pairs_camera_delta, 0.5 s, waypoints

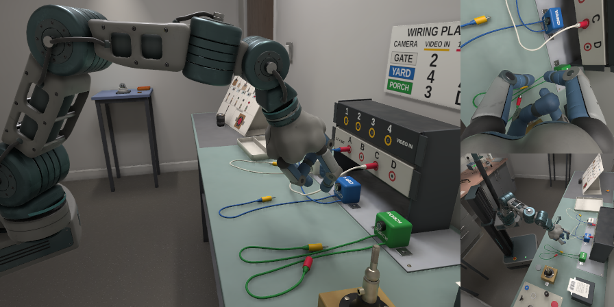R 163 54 597, 46 73 51, 61 16 -78, 21, tips 0 -20 158, 30 0 158, 0 19 157, 24 0 98. Base. Camera 393, -3 -94 -34

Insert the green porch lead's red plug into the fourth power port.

position x=-28 y=+106 z=-69 rotation rx=-10.9 ry=-22.8 rz=+6.7 grip=+1 thumb thumb_x=+0 thumb_y=+0 thumb_z=+0 index index_x=+0 index_y=+0 index_z=+0 middle middle_x=+0 middle_y=+0 middle_z=+0 ring ring_x=+0 ring_y=+0 ring_z=+0 | base forward=+0 left=+0 turn_left=+0.0
